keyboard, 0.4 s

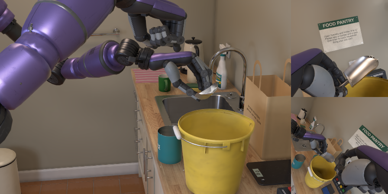R 28 361 1181, 10 99 10, 74 -14 66, 0, tips 57 136 165, 51 193 212, 9 70 112, -17 66 103, -38 66 95. L 209 597 1525, 55 75 -37, -84 51 -20, 11, tips 27 -62 217, 37 -100 219, 7 -100 219, -21 -97 212, -49 -99 191. Camera 945, -1 37 93, 100 1 0

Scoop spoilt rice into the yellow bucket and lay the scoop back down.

L> d4 r21 w3 i13 q3 l10 x11
